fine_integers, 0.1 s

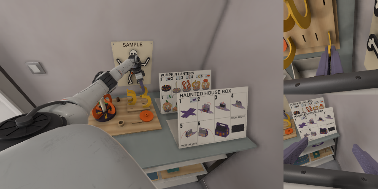R 311 -353 512, 69 46 -57, 48 -87 -12, 128. L 594 550 103, 22 -15 -96, 55 83 0, 4. Base. Head 47 36. Camera 129 64 536, 55 60 -58, 74 -68 0
31071,-35289,51204,-24596,-5493,-12358,12800,59369,54960,10306,8320,27609,-1123,374,0,0,0,8275,6243

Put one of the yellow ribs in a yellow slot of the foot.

31070,-35277,51207,-24597,-5494,-12358,12800,59299,54883,12706,8328,27600,-1069,0,-15,-5,2,8268,6243
